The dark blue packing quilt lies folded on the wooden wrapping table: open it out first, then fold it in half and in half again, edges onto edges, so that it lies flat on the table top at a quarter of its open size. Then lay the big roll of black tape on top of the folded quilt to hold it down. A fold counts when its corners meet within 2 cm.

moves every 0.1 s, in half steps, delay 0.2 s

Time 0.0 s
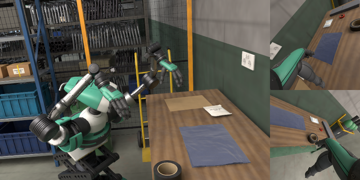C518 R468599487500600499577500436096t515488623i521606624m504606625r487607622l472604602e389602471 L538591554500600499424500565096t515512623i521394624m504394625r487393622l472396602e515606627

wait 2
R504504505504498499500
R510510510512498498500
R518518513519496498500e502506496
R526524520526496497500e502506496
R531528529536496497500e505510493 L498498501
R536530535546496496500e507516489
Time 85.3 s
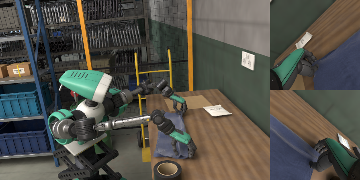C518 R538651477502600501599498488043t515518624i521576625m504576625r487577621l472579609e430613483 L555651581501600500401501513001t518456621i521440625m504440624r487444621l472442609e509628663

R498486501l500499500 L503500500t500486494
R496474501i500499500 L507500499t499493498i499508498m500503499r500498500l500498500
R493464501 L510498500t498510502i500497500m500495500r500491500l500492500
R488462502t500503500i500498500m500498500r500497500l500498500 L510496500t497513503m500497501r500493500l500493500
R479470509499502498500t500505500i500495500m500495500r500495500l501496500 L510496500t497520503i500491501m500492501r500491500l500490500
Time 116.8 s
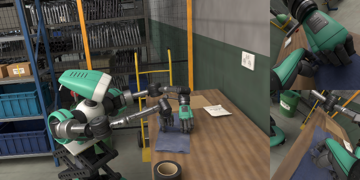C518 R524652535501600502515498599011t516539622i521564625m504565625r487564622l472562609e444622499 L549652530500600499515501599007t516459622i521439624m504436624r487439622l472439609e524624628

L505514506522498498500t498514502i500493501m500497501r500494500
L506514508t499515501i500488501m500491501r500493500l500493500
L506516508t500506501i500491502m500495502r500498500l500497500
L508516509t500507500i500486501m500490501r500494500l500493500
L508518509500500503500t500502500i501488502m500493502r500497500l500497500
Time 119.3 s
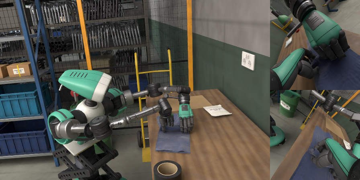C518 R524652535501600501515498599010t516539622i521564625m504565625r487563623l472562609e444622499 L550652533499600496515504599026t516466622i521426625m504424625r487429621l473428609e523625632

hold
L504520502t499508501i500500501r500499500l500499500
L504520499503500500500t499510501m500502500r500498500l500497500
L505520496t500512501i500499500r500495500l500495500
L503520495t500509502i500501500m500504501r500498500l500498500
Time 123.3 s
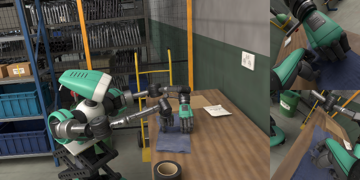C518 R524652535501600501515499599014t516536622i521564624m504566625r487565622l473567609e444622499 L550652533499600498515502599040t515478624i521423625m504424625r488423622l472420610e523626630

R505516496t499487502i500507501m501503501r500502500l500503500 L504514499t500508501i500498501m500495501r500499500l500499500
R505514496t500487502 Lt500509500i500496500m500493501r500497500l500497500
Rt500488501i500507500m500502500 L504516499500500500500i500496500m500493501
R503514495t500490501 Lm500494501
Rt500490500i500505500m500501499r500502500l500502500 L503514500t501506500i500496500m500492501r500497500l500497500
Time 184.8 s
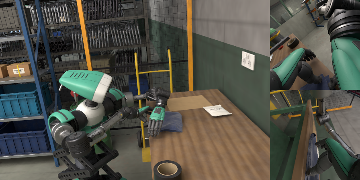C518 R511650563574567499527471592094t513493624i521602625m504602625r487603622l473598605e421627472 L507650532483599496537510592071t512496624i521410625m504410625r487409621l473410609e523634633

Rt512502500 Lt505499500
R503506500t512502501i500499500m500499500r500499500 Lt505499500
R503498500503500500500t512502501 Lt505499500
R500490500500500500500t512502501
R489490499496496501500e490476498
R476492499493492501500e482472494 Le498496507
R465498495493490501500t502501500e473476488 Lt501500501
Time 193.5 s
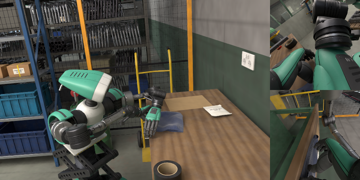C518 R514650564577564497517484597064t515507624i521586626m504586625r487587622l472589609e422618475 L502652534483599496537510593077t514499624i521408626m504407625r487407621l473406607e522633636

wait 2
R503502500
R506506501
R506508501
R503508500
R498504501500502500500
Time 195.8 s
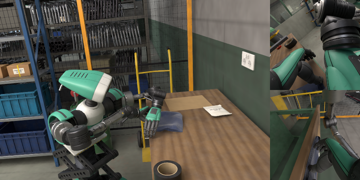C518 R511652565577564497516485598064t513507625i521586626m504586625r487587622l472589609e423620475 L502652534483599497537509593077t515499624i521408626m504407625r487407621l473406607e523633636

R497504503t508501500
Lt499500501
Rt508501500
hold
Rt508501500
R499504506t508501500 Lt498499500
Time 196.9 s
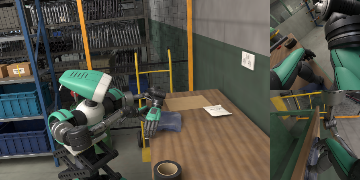C518 R509652568577564497516485597066t514505624i521586626m504586625r487587622l472589609e423620475 L502652534483599497536509593077t516500625i521408626m504407625r487407621l473406607e523633636

R501506507t509505501 Lt497498500
hold
Rt509507501
Rt510507500 Lt497497501
Rt510508500 Lt496497501
L500506500
L498500501t496497500
Rt509507500 L500490500
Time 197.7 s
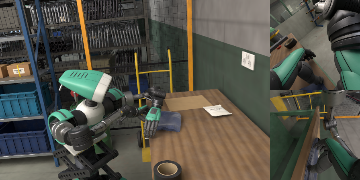C518 R509652569577564497516485597065t515506624i521586626m504586625r487587622l472589609e424621476 L502652534483599497536509593077t516500624i521408626m504407625r487407621l473406607e523633636

L502482499
Rt509504500 L507478492t501500500
L515482483t503502500
R501506502t509501501 L524490476
Rt508500501 L527498476
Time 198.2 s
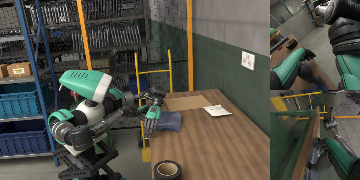C518 R509652569576564497516485597060t516511624i521586626m504586625r487587622l472589609e425621476 L502648534483598496537510593075t512497624i521408626m504407625r487407621l473406607e523632635

Rt508499501 L517500483
Rt508499500
Rt508498500
hold
Rt507497500
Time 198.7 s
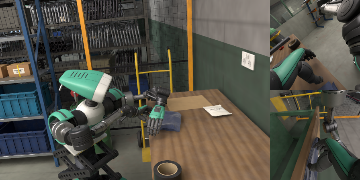C518 R509651570576564497516485597061t516510625i521586626m504586625r487587622l472589609e425621476 L507647529482598496537510592076t515499624i521408626m504407625r487407621l473406607e524632630

R500502500501502502500
R500498500t507497500
R497492500t507496500
R492488496t505496500 L500500500
R484486493e485484494
R480486488t500498500e478482489
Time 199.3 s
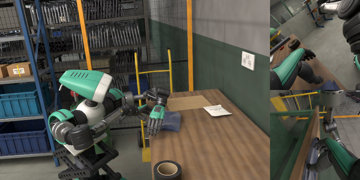C518 R509650570576565497517485597063t520508625i521586626m504586625r487587622l472589609e425620476 L507647529482598496537510592076t515499624i521408626m504407625r487407621l473406607e524632630

R481488482t495501500e475490484
R484494480t493502500e477500485
R492496486 L500500500
hold
hold
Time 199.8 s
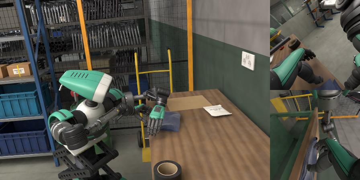C518 R504648565576565497517484597064t517507625i521586626m504586625r487587622l472589609e419617473 L507647529482598496537510593076t515499624i521408626m504407625r487407621l473406607e524632630

hold
R492496491t500501500i500498500m500497500r500497500l500496500 L515474509500498500500
R485490478502498499500t500507500i500496500m500495500r500495500l500494500 L531448519502496499500e498478504
R479486471502496496500t500509500i500495500m500495500r500495500 L542430530503492497500e496468508
R478486466501494494500t500503500i500495500m500495500r500495500l500495500 L553426537505490496500e494470512
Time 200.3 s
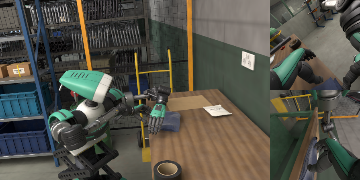C518 R503647564576565497517484597062t515508625i521585626m504585625r487586622l473587609e418617472 L509643530483598496536510593076t515499624i521408626m504407625r487407621l473406607e524632630

R483488463503494495500t500503500i500495500m500495500r500495500 L564440548503488495500
R490490459503492495500i500499500m500499500 L575458555503486495500
R502492452503492495500t500511498i500495499m500498499 L579472560505484493500
R515492445505492496500t500500499i500499500m500499500 L579478563505482493500
R525494439505492496500t500507499i500494500m500496500 L578482565503482495500
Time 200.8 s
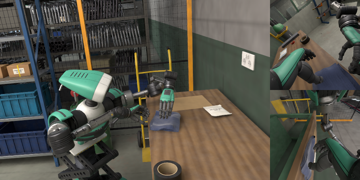C518 R499643554579561504510481598049t515515625i521579626m504579625r487579622l473580609e405617466 L526628543487599497525506597077t515499624i521408626m504407625r487407621l473406607e523626634

R534494434506490495500t500496501i500501501m500499501 L579484567503482495500e490492529
R545496428505490493500i500501500 L579488567505482493500e492490522
R551498426503490495500m500501500 L579490567504482492500e492494519
R558498425505490496500 L578492565502482493500e494494515
R565496425505490493500 L578492568502482493500
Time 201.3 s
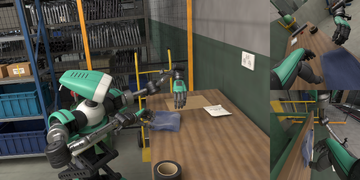C518 R508641536582556513501476597045t515517625i521577626m504577626r487578622l473580609e401630462 L548624560493600499509502600077t515499624i521408626m504407625r487407621l473406607e520624642

R568500425505492493500 L576496570503482495500
R570502424503492495500 L574498566503482495500
R564502433505492496500e551514526 L563498560502484493500
R553502447505494496500 L552498548501486494500
R530498471 L528498529502492496500
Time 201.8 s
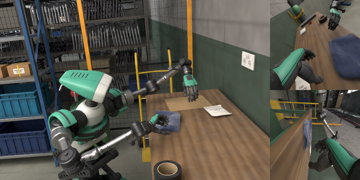C518 R524640518582552522492472596046t515516625i521577625m504577625r487578622l473580609e411644467 L567623577497600499493500600077t515499624i521408626m504407625r487407621l473406607e519623645

hold
hold
L499498498500500500500
R500500500 L500500500
hold
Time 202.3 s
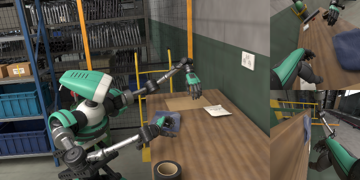C518 R532640511583550526489470595046t515516625i521577625m504577625r487578622l473580609e418645470 L575623583500600500487500599077t515499624i521407626m504407625r487407621l473406607e519623645

hold
L497498500
hold
L498498501
hold
hold
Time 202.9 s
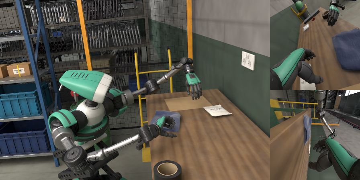C518 R532641511583550525489470595046t515516625i521577625m504577625r487578622l473580609e417645470 L574623583500600500487500599077t515499624i521407626m504407625r487407621l473406607e519623645

hold
R498490488504508505500
R498480478508518509500
R497472471510524512500
R497470467513528516500
R497470464513530516500
R496470463513530516500e473460486
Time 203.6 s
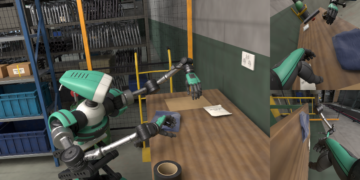C518 R532637507582554519502465594046t515516625i521577625m504577625r487578622l473580609e415642468 L574622583500600500487500599077t515499624i521407626m504407625r487407621l473406607e519623645

R496472463513530516500e476458489
R497476461513528516500e478460492
R496482460513528516500
R496488457513530516500
R497490458513530516500
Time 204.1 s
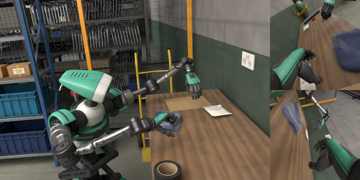C518 R531630496576565504532456584046t515516625i521577625m504577625r487578622l473580609e409632465 L574622584500600500487500599077t515499624i521407626m504407625r487407621l473406607e519623645

R497494458513530516500
R496496457513530516500
R498496456513530516500
R498496456513530516500e491464505
R498498456513530516500e495464507
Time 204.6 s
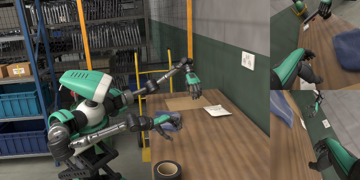C518 R529629484565576494560454565046t515516625i521577625m504577625r487578622l473580609e404623464 L574622584500600500487500599077t515499624i521407626m504407625r487407621l473406607e519623645

R496498454514530517500e495462509
R495498453514530517500
R497498451513528516500
R498498453513528516500
R498498450513530516500
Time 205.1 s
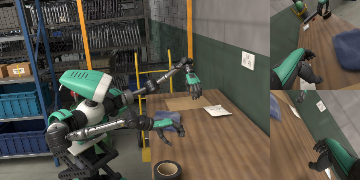C518 R528629473551585489580457542046t515516625i521577625m504577625r487578622l473580609e403614466 L574622583500600500487500599077t515499624i521407626m504407625r487407621l473406607e519623645

R498498450513530516500
R496502450513530516500
R497502448511530517500
R497502446511530517500
R497502446513528516500
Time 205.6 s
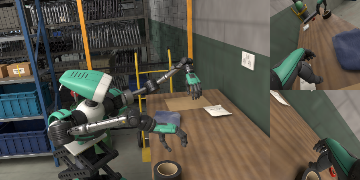C518 R527629458533594489594468510046t515516625i521577625m504577625r487578622l473580609e407609469 L574622584500600500487500599077t515499624i521407626m504407625r487407621l473406607e519623645

R497502446513528516500
R496504447513528516500
R497504451508526514500
R497502461507522512500
R498500478505512506500
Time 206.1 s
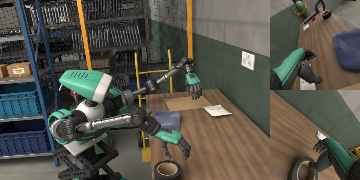C518 R526631443516599494597483481046t515516625i521577625m504577625r487578622l473580609e418608476 L574622583500600500487500599077t515499624i521407626m504407625r487407621l473406607e519623645

R499500493501504502500
hold
hold
R501514504
R503534507
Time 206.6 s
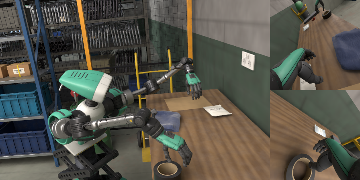C518 R525631437510599497595490471046t515516625i521577625m504577625r487578622l473580609e425609480 L574622583500600500487500599077t515499624i521407626m504407625r487407621l473406607e519623645

R503548503e481506482
R503552503499500498500
R500548500
R498544501500500500500
R500534500
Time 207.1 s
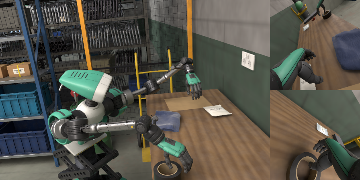C518 R526639438510599497595490471046t515516625i521577625m504577625r487578622l473580609e421611477 L574623583500600500487500599077t515499624i521407626m504407625r487407621l473406607e519622645

R500524500
R498510501
hold
hold
hold
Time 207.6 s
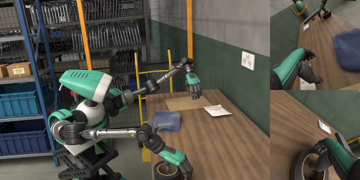C518 R526649438510599497595489471046t515516625i521577625m504577625r487578622l473580609e419614474 L574623583500600500487500599077t515499624i521407626m504407625r487407621l473406607e519623645

Rt500503500i500497500m500497500r500497500l500497500
Rt500506500i500495500m500495500r500495500l500495500
Ri500495500m500495500r500495500l500495500
Rt500505500i500495500m500495500r500495500l500495500
Rt500505500i500495500m500495500r500495500l500495500
Rt500505500i500495500m500495500r500495500l500495500
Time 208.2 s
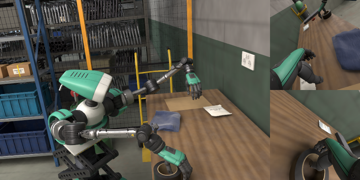C518 R526649438510599496595489471037t515521625i521573625m504573625r487574622l473576609e419614474 L574622583500600500487500599077t515499624i521407626m504407625r487407621l473406607e519622645

Rt500505500i500495500m500495500r500495500l500495500
Rt500505500i500495500m500495500r500495500l500495500
Rt500505500i500495500m500495500r500495500l500495500
Rt500505500i500495500m500495500r500495500l500495500
Rt500505500i500499500m500495500r500495500l500495500
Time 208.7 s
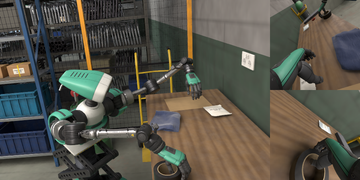C518 R526649438510599496595489471021t515528625i521565625m504564625r487566622l473568609e419614474 L574622583500600500487500599077t515499624i521407626m504407625r487407621l473406607e519622645

Rt499505500m500495500r500495500l500495500
Rt500502500i500499500m500499500r500494500l500495500
Rt501512496i500492498m500497498r500495500l500495500
Rt502524491i499486496m500494497
Rt503531486i499483494m500491496r501495498
